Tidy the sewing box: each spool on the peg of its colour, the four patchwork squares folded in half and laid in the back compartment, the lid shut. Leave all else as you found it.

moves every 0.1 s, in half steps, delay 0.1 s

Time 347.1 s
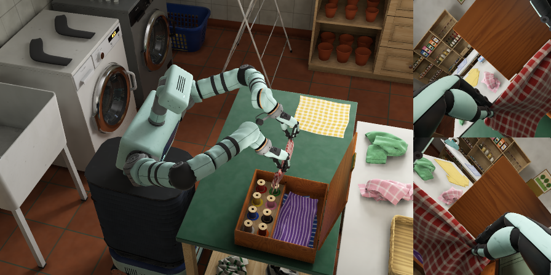C544 R552829547516599494594483470000t512533605i517542605m505540606e463792506 L565829589516599495406517530000t514468606i518458606m505459606e524811666

B499515500
hold
hold
hold
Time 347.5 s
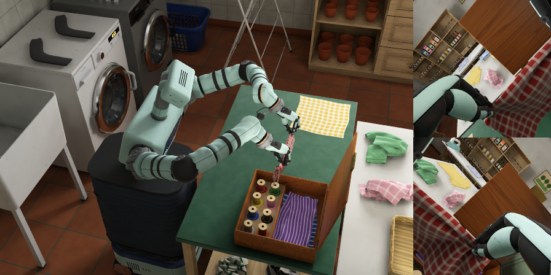C544 R553829552516599495594483470000t512533605i517542605m505540606e465792514 L566829593516599495406517530000t514468606i518458606m505459606e526811673

hold
hold
hold
hold
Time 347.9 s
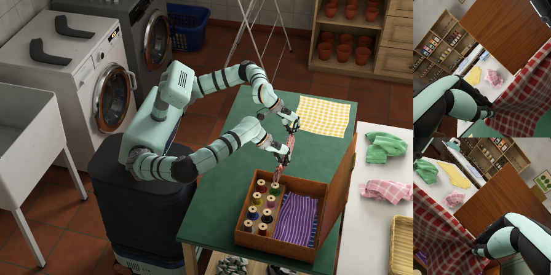C544 R553828552516599495594483470000t512533605i517542605m505540606e465791514 L566828594516599495406517530000t514468606i518458606m505459606e526811674

hold
hold
hold
hold
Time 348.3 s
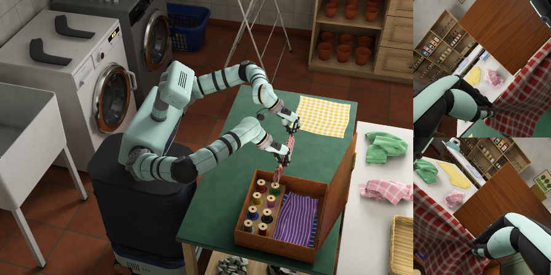C544 R553829552516599495594483470000t512533605i517542605m505540606e465791514 L566829593516599495406517530000t514468606i518458606m505459606e526811674

hold
hold
hold
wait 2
R493496519 L492496521
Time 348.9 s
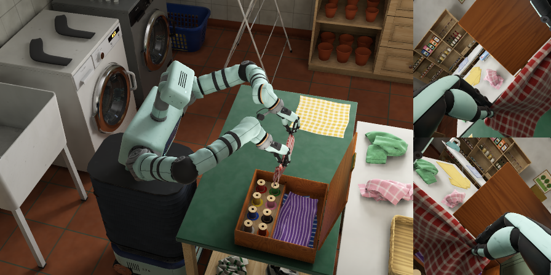C544 R553829552516599495594483470000t512533605i517542605m505540606e465791514 L566828593516599495406517530000t514468606i518458606m505459606e526811674

R486496538 L486496538
R483496548 L483496548
R482496550 L483496548
R483496548502500501500 L483496548501498503500
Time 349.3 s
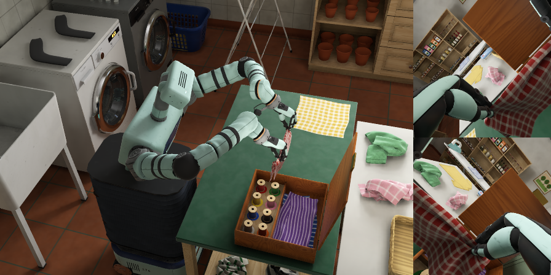C544 R551828560516598494594483470000t512533605i517542605m505540606e466790517 L564828601517598495406518530000t514468606i518458606m505459606e525811681

R483498548 L482496550
R481498552501498503500 L479498551
R478498552 L478498552
R477496554 L478496552
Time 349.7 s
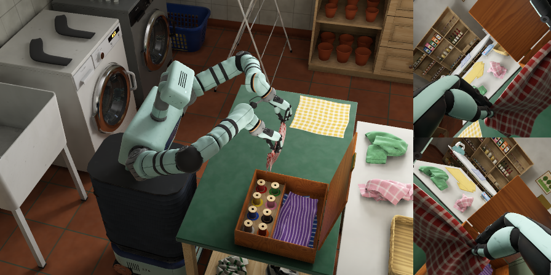C544 R547829571515599495594484471000t512533605i517542605m505540606e469787522 L560829612516599495406517530000t514468606i518458606m505459606e522810692

R476496553 L476496553501500503500
R473502556501500503500 L473500556501500505500
R469506561502500504500 L470506559
R466512561502500504500 L466512561502500504500
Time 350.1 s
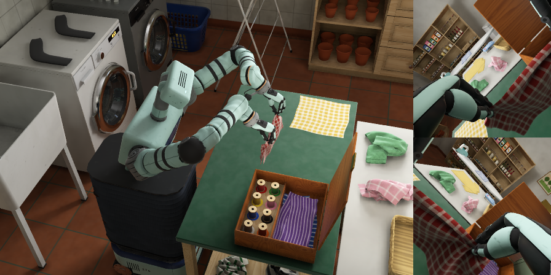C544 R542829584514599495594485471000t512533605i517542605m505540606e471785529 L555829625514599495406515530000t514468606i518458606m505459606e517810704

R465518563501500505500 L465518563503500507500
R468524558501500505500 L468524558503500507500
R473530549502500504500 L473530549501498505500
R483534532502500504500 L482534534501498505500
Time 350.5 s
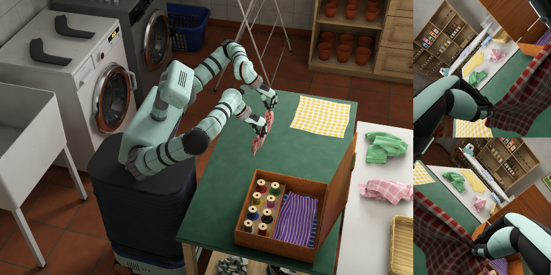C544 R535834598510599496595489470000t512533605i517542605m505540606e474783538 L548835639511599496405512530000t514468606i518458606m505459606e508811717

R492540518502500504500 L493538519502500504500
R499550509 L502548508
R507560504 L506560506501500503500
R509564501 L508564502
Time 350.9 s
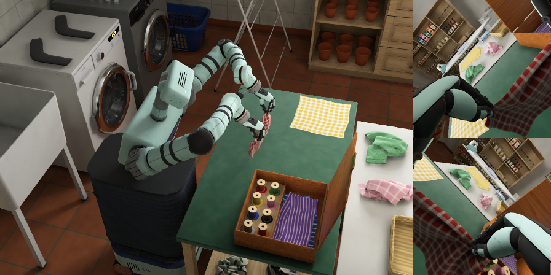C544 R534845602508600497595491470000t512533605i517542605m505540606e478787542 L547845643509600497405509530000t514468606i518458606m505459606e503814723

R510562499 L511560497
R517556494 L518554492501500498500
R528548489 L527548490
R536544486499498497500 L536544486499500497500
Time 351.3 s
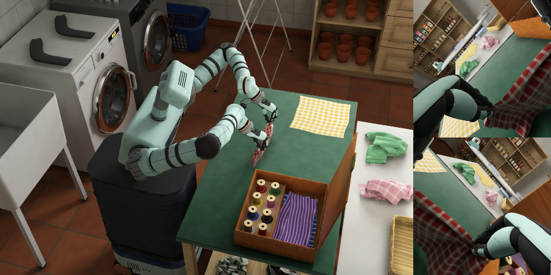C544 R538859601508600497595491470000t512533605i517542605m505540606e483794543 L551859643508600498405509530000t514468606i518458606m505459606e504819723

R542542483 L541542485
R542540483 L541540485499500497500
R540538484499500497500 L541536485
R539534486500500496500 L539534486498500496500
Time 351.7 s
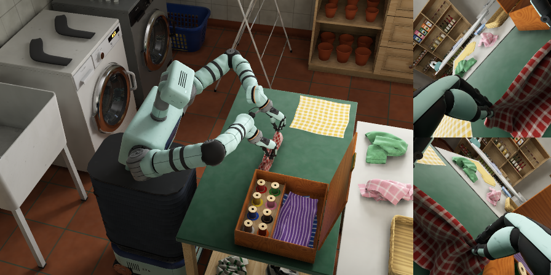C544 R548869598509600497595490471000t512533605i517542605m505540606e487802543 L561869639509600497405510530000t514468606i518458606m505459606e510825720

R536534486500500496500e516544500 L536534486499500495500
R536534486499500495500e515544502 L536532486
R536530486 L536530486499500495500
R533526487500500496500 L535526488
